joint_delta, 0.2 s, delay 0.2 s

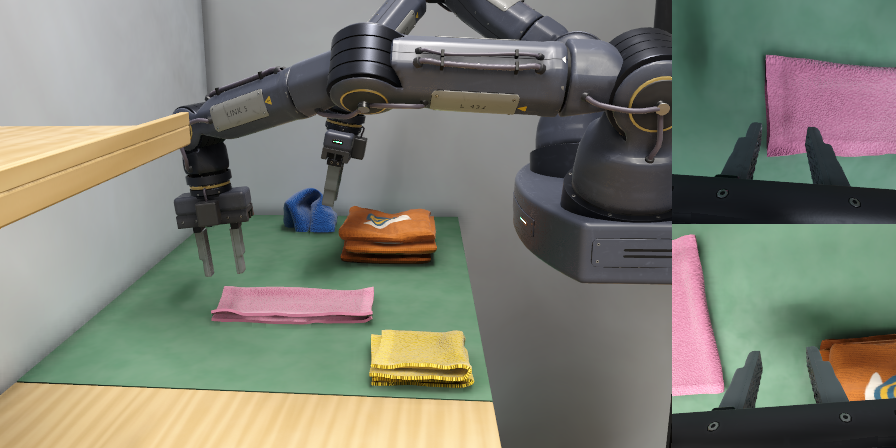R joints 15 49 37 106 106 -51 -113, 491 -120 926, 20 0 -98, -1 -100 0, 41. L joints 0 86 36 36 -56 80 -60, 639 66 851, -11 0 -99, -99 -3 11, 40. Torso joints 585. Base. Camera 335 1107 1192, 11 -96 -25, -99 -11 -2

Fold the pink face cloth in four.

L493564490430506491478497 B500500500
